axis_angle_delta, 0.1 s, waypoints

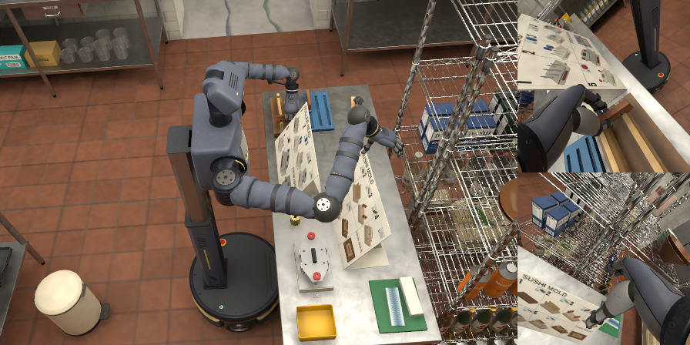R 607 -84 488, 0 0 -100, 100 0 0, 96, tips 15 -12 123, 21 106 124, 4 106 125, -13 107 122, -28 104 102. L 321 476 105, -3 14 -99, 3 99 14, 7, tips 17 -35 126, 21 -56 123, 5 -56 122, -10 -40 66, -21 -39 60. Base. Camera 196 -1121 1758, -2 61 -79, 100 -4 -5

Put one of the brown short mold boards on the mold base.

right position: 0.0 0.1 0.0
left position: 0.1 -0.1 -1.0; rotation: 0.66 -0.75 -0.09 0.1; gripper: 0.0; thumb: 0.1 -1.9 -0.6; index: 0.0 0.8 -0.3; middle: -0.1 0.7 -0.3; ring: 0.0 0.0 0.0; little: 0.1 0.0 0.0
base: 0.0 0.0 0.0
